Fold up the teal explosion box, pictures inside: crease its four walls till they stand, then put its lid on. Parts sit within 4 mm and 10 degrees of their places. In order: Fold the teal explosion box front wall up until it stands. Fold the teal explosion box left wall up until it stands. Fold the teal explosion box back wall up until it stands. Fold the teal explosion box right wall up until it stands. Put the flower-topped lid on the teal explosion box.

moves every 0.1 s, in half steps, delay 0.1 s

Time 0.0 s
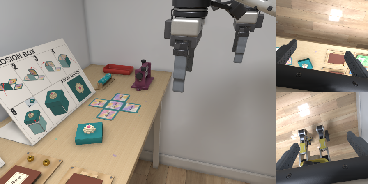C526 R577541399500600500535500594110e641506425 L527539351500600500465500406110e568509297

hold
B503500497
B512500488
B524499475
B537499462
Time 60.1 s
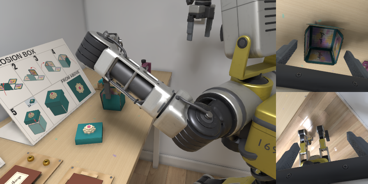C526 R566541466500600500578500562110e634506456 L475592445500600500527500596109e476529373

L502454499
L501460502
L500472500
L500486500
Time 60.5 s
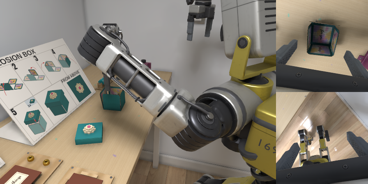C526 R566541466500600500578500562110e634506456 L475584445500600500527500596109e478526373

hold
L500500500
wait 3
L500502500500514500500
L498504501500534500500
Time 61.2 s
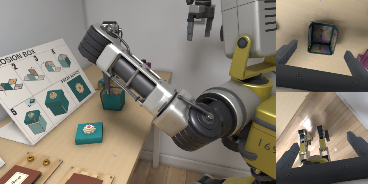C526 R566541466500600500578500562110e634506456 L475583445500600500528500596109e478526373

L498506501500558500500
L497508500500576500500
L497510500500588500500
L497510502500594500500
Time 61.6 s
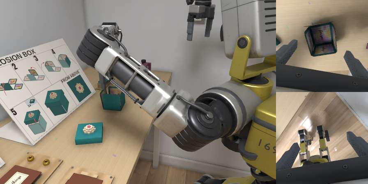C526 R566541466500600500578500562110e634506456 L475585445500600500568500573109e476530373

L497508502500594500500e494514502
L497508502500592500500e494512502
L497514500500584500500e493512500
L497520500500572500500e491516501
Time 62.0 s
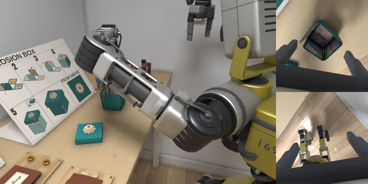C526 R566541466500600500578500562110e634506456 L474587446500600500599500513109e474533373

L498530501500548500500
L501534502500526500500
L500532500
L500522500500502500469
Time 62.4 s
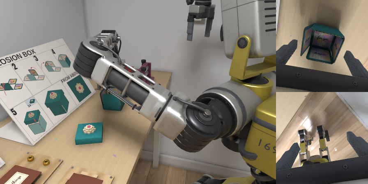C526 R566541466500600500578500562110e634506456 L474593446500600500598500482109e472536374

L504512499
L509504499500500500510
L506498498
L502494499500500500531
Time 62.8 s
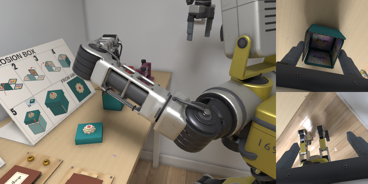C526 R566541466500600500578500562110e634506456 L475595445500600500598500482078e472537374

L500484500
L500474500
L500460500
L500454500
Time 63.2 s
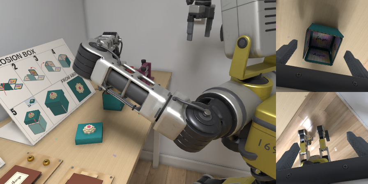C526 R566541466500600500578500562110e634506456 L475592445500600500598500482109e473536373

L500460500
L501472502
L501486502
hold
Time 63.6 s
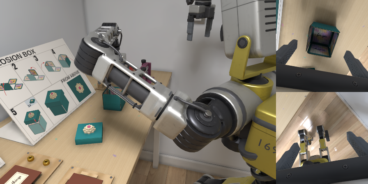C526 R566541466500600500578500562110e634506456 L475583445500600500598500482109e474532374

hold
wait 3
L500500497
hold
L500500500
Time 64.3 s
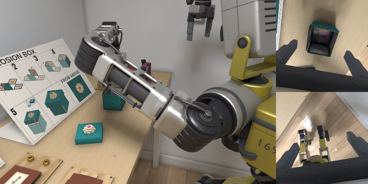C526 R566541466500600500578500562110e634506456 L475583445500600500598500482109e474532373

hold
hold
L495502486500496500500
L489504466500494500500
L480504441500490500500
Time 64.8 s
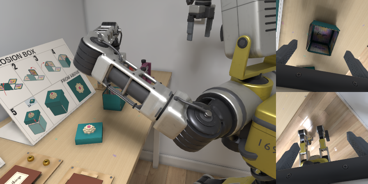C526 R566541466500600500578500562110e634506456 L474584442500600500599500484109e472532370

L474506418500486500500
L466508397500482500500e469502394
L461512383500480500500e475508381
L461512378500480500500
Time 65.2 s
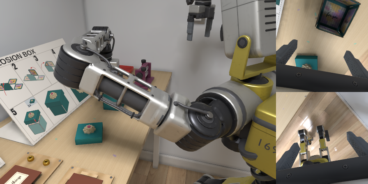C526 R566541466500600500578500562110e634506456 L467586421500600500600500496109e466533349

L461514378499480498500
L466520389499482498500
L471528408497486500500
L478538435498490501500
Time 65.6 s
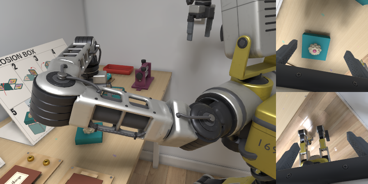C526 R566541466500600500578500562110e634506456 L460590398500600501600500509109e465542326

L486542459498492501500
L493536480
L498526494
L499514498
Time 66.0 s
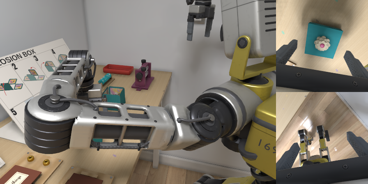C526 R566541466500600500578500562110e634506456 L458597392500600500599500513109e465546321

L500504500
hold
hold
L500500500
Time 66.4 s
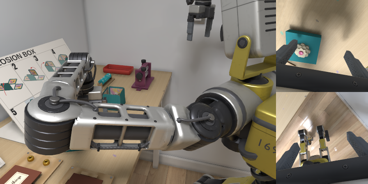C526 R566541466500600500578500562110e634506456 L458598392500600500599500513109e465547321

hold
L499500498
L494500495
L485500489
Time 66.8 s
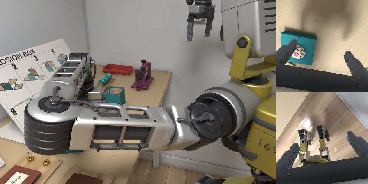C526 R566541466500600500578500562110e634506456 L458598392500600500599500513109e465547320

L472500478500498500500
L464500469500496500500
L460500464500496500500e507510475
L461500466500496500500
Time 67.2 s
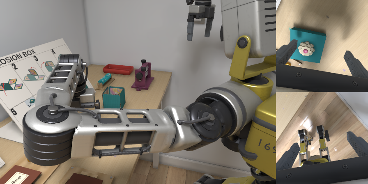C526 R566541466500600500578500562110e634507456 L451598386500600500599500515109e466550316

L470500475
L478500483500498500500
L489500491
hold
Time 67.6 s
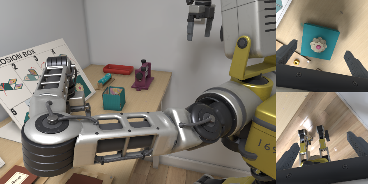C526 R566541466500600500578500562110e634507456 L446598382500600500599500516109e466551313

hold
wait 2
L499508498
L496516498
L495526496
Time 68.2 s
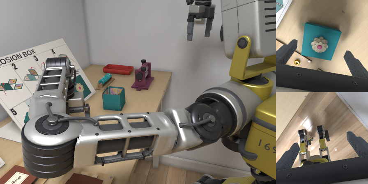C526 R566541466500600500578500562110e634507456 L446599382500600500599500516109e466552313

L495534496
L496538498500502500500
L498536497
L499528498
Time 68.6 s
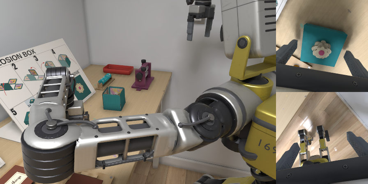C526 R566541466500600500578500562110e634507456 L445606381500600500599500515109e466554312

L500518500500500500475
hold
L500502500
hold
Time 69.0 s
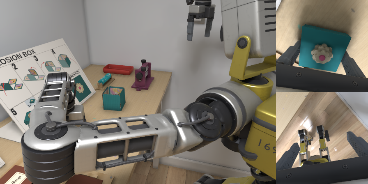C526 R566541466500600500578500562110e634507456 L445610381500600500599500515087e466555312

hold
L500500500500500500496
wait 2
L500488500
L500474500
L500452500
L500436503
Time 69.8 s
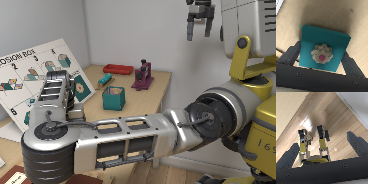C526 R566541466500600500578500562110e634507456 L445606381500600500599500515086e466554312

L506426513500502500500
L513426525500506500500
L523436550500510500500
L534450572500516500500
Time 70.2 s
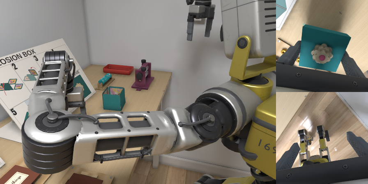C526 R566541466500600500578500562110e634507456 L446592383500600500599500513086e466550315

L543464592500520500500
L551472606500522500500
L552476612500524500500
L552478612500524500500e509460604
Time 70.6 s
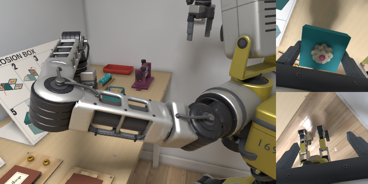C526 R566541466500600500578500562110e634507456 L456583405500600499600500497086e464538338

L551484606502520499500e516466599
L548488599503516500500
L543494592503510500500
L538500586500506500500
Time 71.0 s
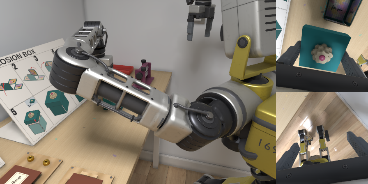C526 R566541466500600500578500562110e634506456 L465580425500600500599500485086e467533354

L535506573
L529506562
L521504544503500500500
L512502528
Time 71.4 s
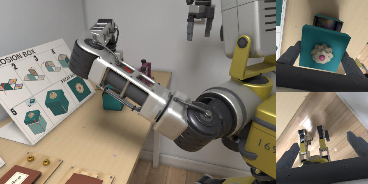C526 R566541466500600500578500562110e634506456 L474581442500600499598500482086e473533372

L506500513
L502500503
L500500500
hold
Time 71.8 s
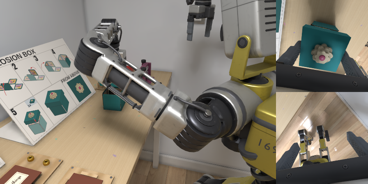C526 R566541466500600500578500562110e634506456 L475581445500600500598500482086e474533373

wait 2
L500512500
L500524500
L500534500
L500536500
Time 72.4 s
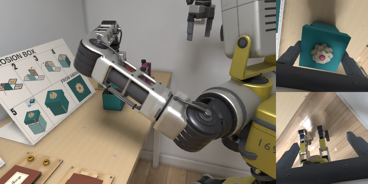C526 R566541466500600500578500562110e634506456 L475584445500600500598500482086e473535373

L499532498
L500524500
L500520500
L500520500e500502500
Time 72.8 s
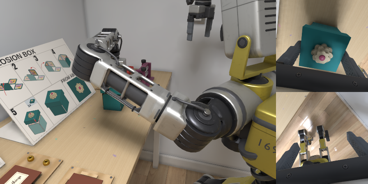C526 R566541466500600500578500562110e634506456 L475590445500600500598500482086e472537373

L500522500
L503522500
L502520499
L500514500
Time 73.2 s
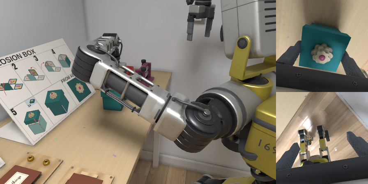C526 R566541466500600500578500562110e634507456 L475595445500600500598500482086e471538373

L500506500
hold
hold
L500504500500500500523
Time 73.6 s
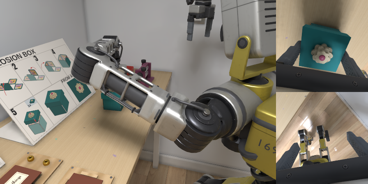C526 R566541466500600500578500562110e634507456 L475596445500600500598500482086e471538373

hold
hold
hold
L500492500
L500480500
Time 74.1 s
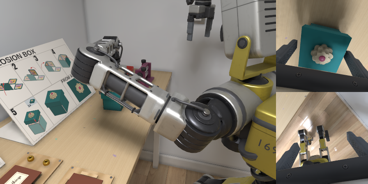C526 R566541466500600500578500562110e634507456 L475597445500600500598500482109e471538373

L502462499
L502442499
L506428491
L514422478
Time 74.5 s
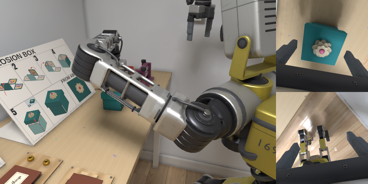C526 R566541466500600500578500562110e634507456 L475587444500600500598500482109e473534372

L521426461
L528438449
L527452452e500472458
L521468463e501478470
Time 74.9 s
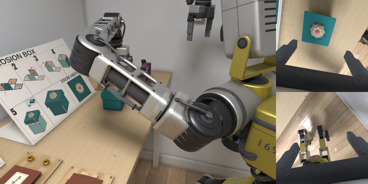C526 R566541466500600500578500562110e634507456 L480572436500600500598500482109e473528364

L514484478
L506494491
hold
L500500500
